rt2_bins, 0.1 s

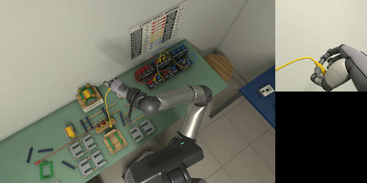R 448 -68 612, 65 6 -76, 74 20 64, 1, tips 17 29 90, 17 47 91, 5 38 53, -9 36 47. Base. Camera 135 80 1329, 28 -28 -92, -68 -73 1

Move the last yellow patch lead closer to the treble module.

0 128 128 128 128 128 128 255 128 128 128 128 128 128 128 128 128 128 128 128 123 109 128
